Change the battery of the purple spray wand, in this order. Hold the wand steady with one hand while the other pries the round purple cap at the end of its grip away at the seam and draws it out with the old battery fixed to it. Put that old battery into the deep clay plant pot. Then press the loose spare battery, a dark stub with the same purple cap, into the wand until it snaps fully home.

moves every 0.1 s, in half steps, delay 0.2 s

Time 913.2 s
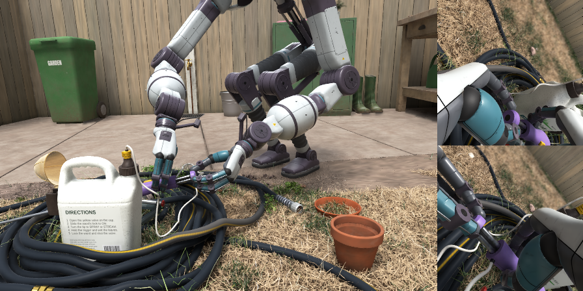C513 R455581477479598495506497400027t520533652i528581654m506581654e443490612 L480576480403522493483452586025t521465653i530420654m505419654e618515566

L500500500
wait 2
L496500499
L492500500
L486502501
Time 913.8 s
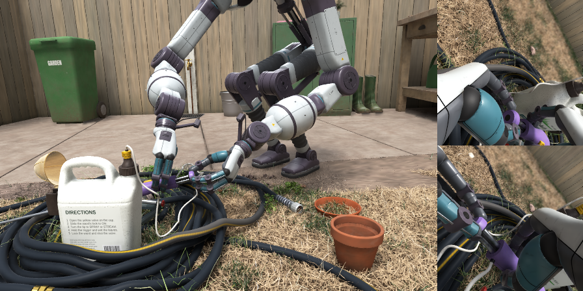C513 R455581477479598495506497400027t520533652i528581654m506581654e443490612 L479576480403522493483452586025t521465653i530420654m505419654e617516566

L482504500
L477504499
L477504499
R504498499 L475504499
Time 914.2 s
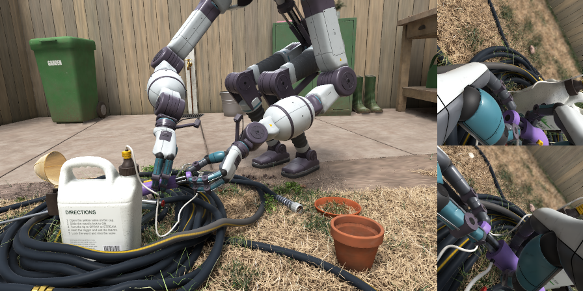C513 R455581477479598495506497400027t520533652i528581654m506581654e443490612 L476577480403521493483452586025t521465653i530420654m505419654e614517566

R508496498t504545480i501468486m500483493 L475504499
R510496500 L475504499
R514496499 L473504500
R518496500t508545481i496471488 L473504500
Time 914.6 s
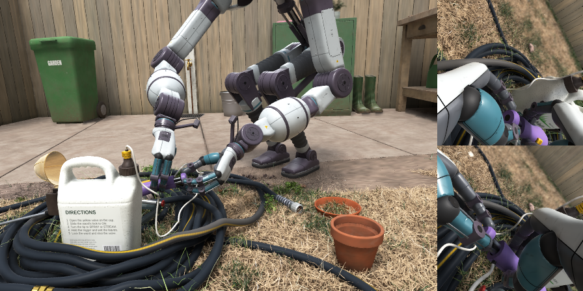C513 R454581477478598496506497400027t517534652i530581654m505583655e443489612 L472578480403521493483451586025t521465652i530420654m505419654e611518565

R522494499t512545480i495470487m502481492 L471502498t506455479m501516493
R522492499 L471502496
R520492500 L471502498
L477502499
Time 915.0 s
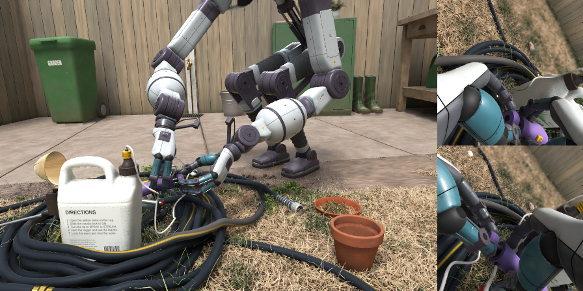C513 R454581478478598496505497400027t513535651i534581655m504584655e443490612 L469578480403521493483451586025t521465652i530421653m505419654e608518566

R518494500 L481502498
hold
hold
L487500499
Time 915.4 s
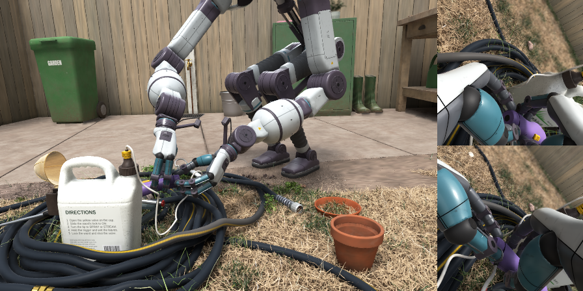C513 R455581478478598496505497400027t514535652i534581655m504584655e443490612 L467579480403521493483452586025t521465652i530421653m505419654e605519566

hold
hold
R516494499 L485500499
R518494500 L482502500
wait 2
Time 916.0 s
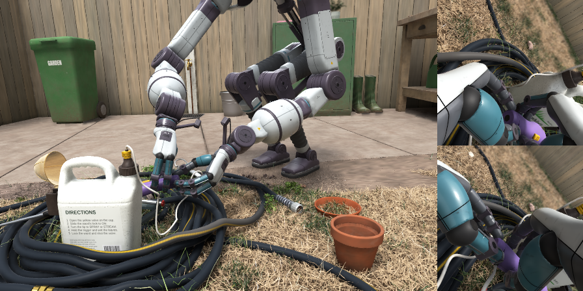C513 R455581478478598496505497400027t514535652i534581655m504584655e443490612 L467579480403522493483452586025t521465652i530421653m505419654e605519566

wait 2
R518494498 L487498499
R516494499 L491498498
R510494498 L498498498
R506496499 L502498500e507498492
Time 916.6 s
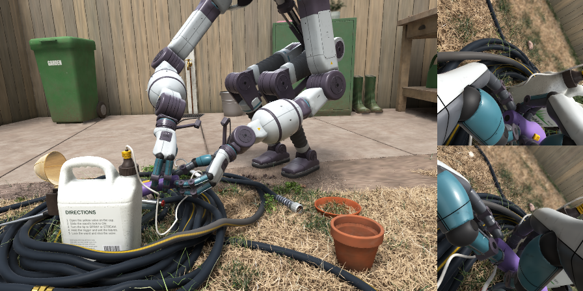C513 R455581478478598496505497400027t514535652i534581654m504584655e443490612 L467579480403522493483451586025t521465652i530421653m505419654e605519566

R502498500 L504498499
R498498500 L504500499
L504500499
hold
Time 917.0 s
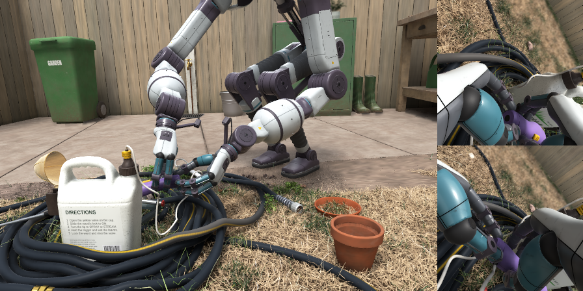C513 R455581477479598495506497400027t516534652i534581654m505583655e443490612 L468578480403521493483452586025t521465652i530421653m505419654e606519565

R498500500
hold
Lt504465487i499522492m501512495
Lt501488497i500508498m501504499
Lt500501500i500499500m500499500
hold
Li500499500
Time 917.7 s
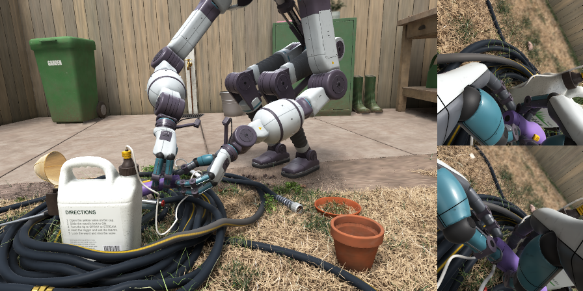C513 R455581477479598495506497400027t516534652i535581654m505583655e443490612 L468578480403521493483452586027t521467652i530420654m505419654e606519565

Lt500500499m500499500
Rt509546480m501482493 Lt500502500i500497500m500497500
Lt500503500m500497500
L502500502i500497500m500497500
L511498502t501506500i500493500m501494500
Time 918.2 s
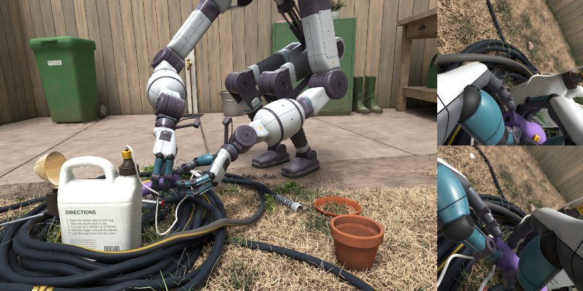C513 R455581477479598495506496400027t516534652i535581654m505583655e443490612 L468578479403521493483452586032t521469652i530418654m504416654e606519565

L523496501t501506501i500492501m501494500
L537492500
L545490501
L541492501
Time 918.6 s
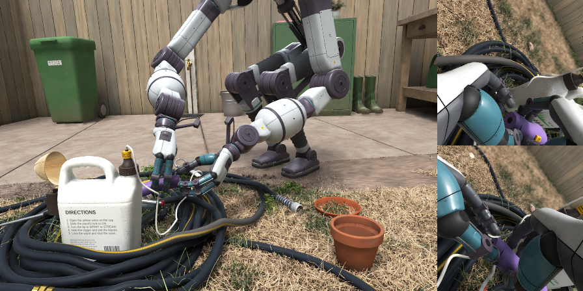C513 R455581477479598495506496400027t516534652i534581654m505583655e443490612 L470578480403522493483452586044t521474653i530411654m505410654e609518565

L529494502
L515496501
hold
hold
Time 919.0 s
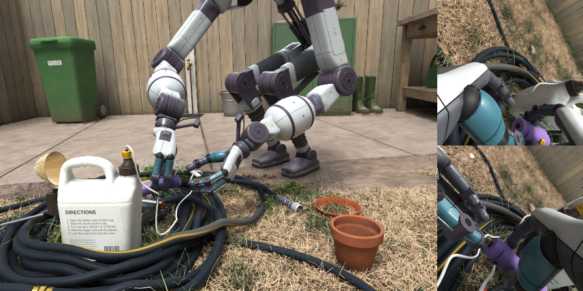C513 R455581477479598495506496400027t516534652i534581654m505583655e443490612 L478577480403522493483452586048t521477653i530408655m505408654e616516566

R500498500 L500500498
hold
hold
R499506496500500502500 L508496498
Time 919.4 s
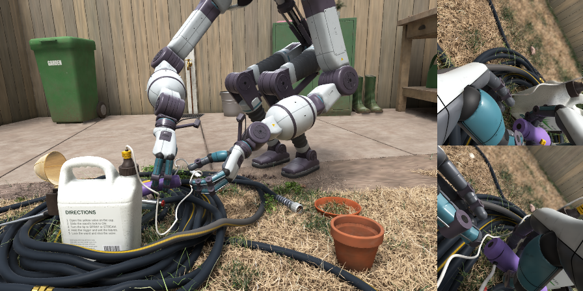C513 R455581477479598495506496400027t516534652i534581654m505583655e443490612 L479576480403521493483452586048t521477653i530408655m505408654e617516566

R500516492501502504500 L518492498500500498500
R501530484500504508500 L532488495501500494500e541486479
R497544476501504512500 L541484491500500492500e553480470
R498556474499504515500t508546480 L553480489500500490500e562474466
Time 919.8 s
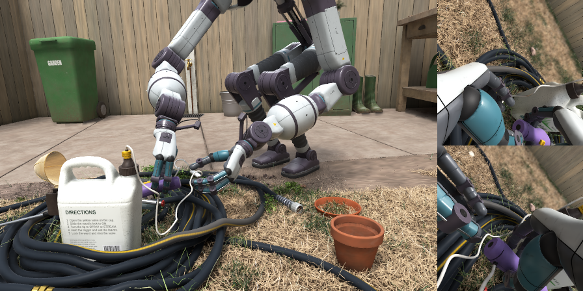C513 R455583476477597496505497400027t515534652i534581654m505583655e446491609 L481575480403522493483452586048t521477653i530408655m505408654e621514564

R499562476499506516500 L559476489500500490500
R500562482500504518500 L565472486499500488500
R501560487500502518500e560518463 L566472486499500488500
R501554496499500516500e549514471 L566472486499502488500
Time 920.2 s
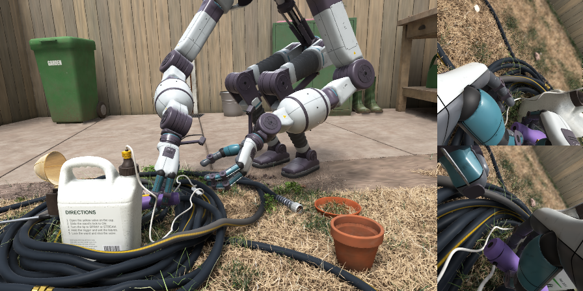C513 R454594472468595497502497400027t515534652i534580654m505583655e456495603 L491572478405529493479453586048t521477653i530408655m505408654e631510560

R502548500499500515500e539506473 L567474488500502490500
R502538502498500511500e526500476 L565472486500500490500
R500526500500498508500e516496480 L563474487500500490500
R500514500499498504500e510498488 L555476488500500490500
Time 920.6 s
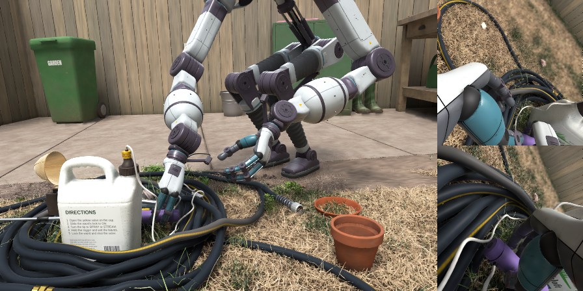C513 R454605470457590498501498400027t514535652i534580654m505584655e467497596 L506566475407537493475455586048t521477653i530408655m505408654e645502553

R500506500e505500493 L547482490500500492500
R500502500500500500500e502500498 L533486493501500494500
Re500502498 L522490495499500496500
L512496497
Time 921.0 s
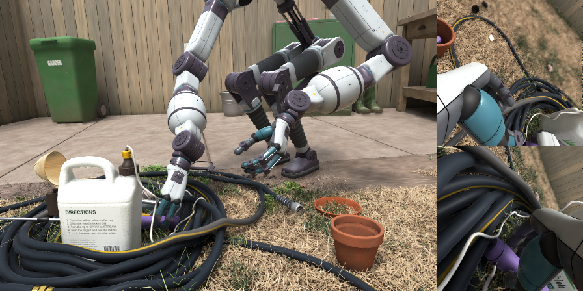C513 R454609470454589497501497400027t514535652i534580654m505584655e469497593 L518562472410544493472457586048t521477653i530408655m505408654e656493548

hold
hold
hold
R500500500500500500500t504524493i497485495m501491497
